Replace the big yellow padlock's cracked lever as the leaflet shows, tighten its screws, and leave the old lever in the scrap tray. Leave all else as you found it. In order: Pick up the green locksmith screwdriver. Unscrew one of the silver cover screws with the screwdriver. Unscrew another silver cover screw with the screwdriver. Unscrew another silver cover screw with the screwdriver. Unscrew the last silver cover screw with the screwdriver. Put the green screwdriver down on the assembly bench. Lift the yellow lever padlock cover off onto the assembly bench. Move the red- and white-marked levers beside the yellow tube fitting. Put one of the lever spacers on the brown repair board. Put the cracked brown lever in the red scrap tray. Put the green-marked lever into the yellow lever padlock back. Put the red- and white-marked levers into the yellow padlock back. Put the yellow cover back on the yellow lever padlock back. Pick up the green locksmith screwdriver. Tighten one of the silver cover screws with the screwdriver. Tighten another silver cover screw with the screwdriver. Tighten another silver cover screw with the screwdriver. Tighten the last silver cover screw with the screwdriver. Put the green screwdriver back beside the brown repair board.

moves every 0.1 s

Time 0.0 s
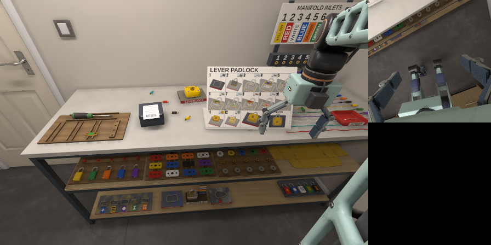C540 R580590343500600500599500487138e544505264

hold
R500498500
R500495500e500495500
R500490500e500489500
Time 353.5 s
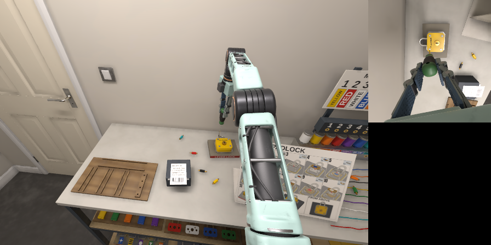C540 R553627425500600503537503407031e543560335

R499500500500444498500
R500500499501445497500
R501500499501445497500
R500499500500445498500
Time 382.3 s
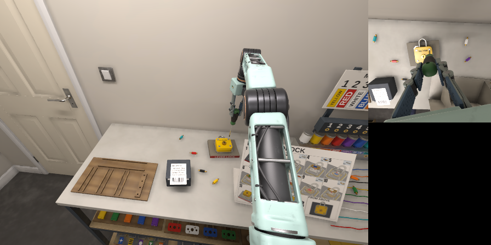C540 R568627423501600505596498528031e549558333

R500499500500446496500
R500500500500445496500
R499500500500445497500
R500500500500444497500
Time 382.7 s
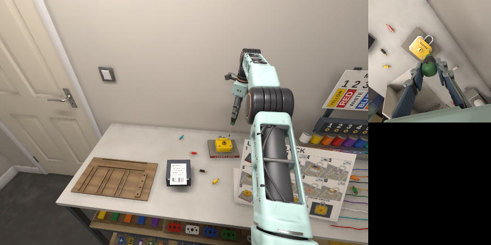C540 R568627423501600506553494585031e551557333

R501499500500445496500
R500500500500444496500
R499500500500445497500
R500500500500445497500
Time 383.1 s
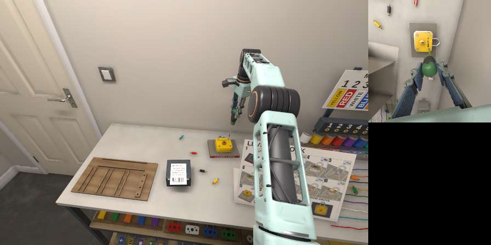C540 R568627423501600506472494596031e553556332

R501499500500449496500
R500499500500468498500
hold
R500500500500499500500
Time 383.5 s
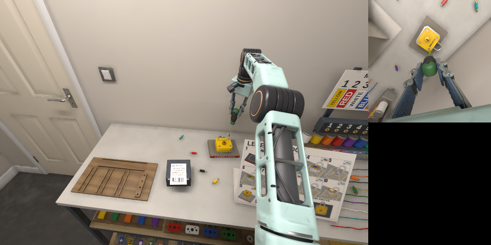C540 R568626423501600507423496564031e555556332

hold
R500501499500498500500
R500509499500492499500
R500515499500486499500
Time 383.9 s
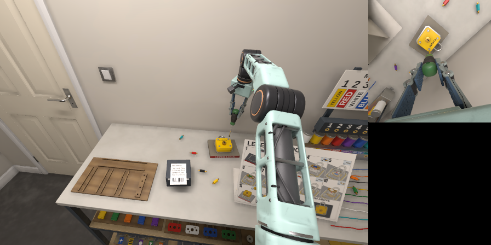C540 R569627423501600507421497561031e555556332

R500515500500490499500
R501510500500500500500
R500505500500522502500e494501501
R500503499500543502500
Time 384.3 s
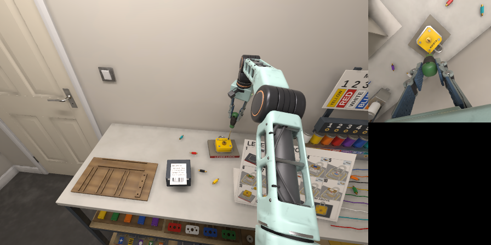C540 R569632423501600507418497557031e555556332

R499503500500552502500
R500503500499554503500
R500503500499555504500
R500503500500554503500
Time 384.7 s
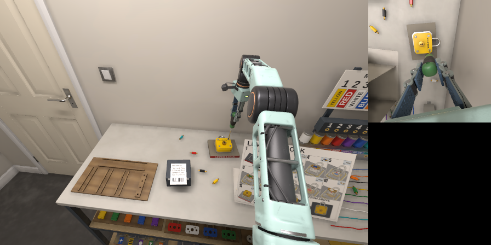C540 R569632423501600507491494599031e552556332

R499502500500554503500
R500502500500554503500
R500502500500555504500
R500502500500555503500
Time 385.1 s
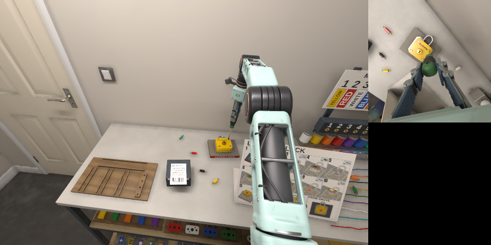C540 R568632423501600507558494581031e549556333

R500502500499555503500
R500502500500555503500
R500502500500554503500
R500502500500554503500
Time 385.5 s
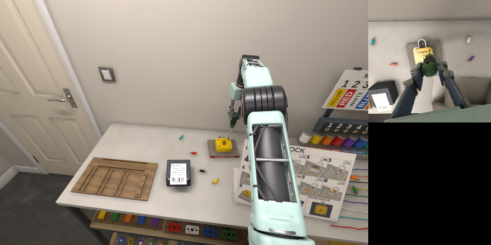C540 R568632423501600506600499502031e547557334

R500502500500554503500
R501502500500554504500
R501502500500554504500
R500502500500554503500
